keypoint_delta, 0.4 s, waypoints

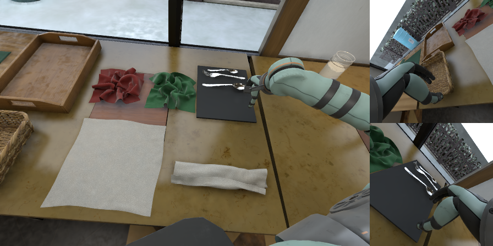R 257 455 430, 0 100 0, 6 0 100, 58, tips 12 4 104, 18 74 105, 3 75 105. L -450 368 92, 0 100 0, 39 0 -92, 34, tips 13 -16 104, 18 -63 105, 3 -62 105. Base. Head -23 46. Camera 550, 6 83 56, 100 -7 0

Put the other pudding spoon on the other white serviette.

R510539626500500506499499497t500500500i500499500m500500500 L500500500498500505502500496t500499500i500501500m500500500 B500500500 E500500
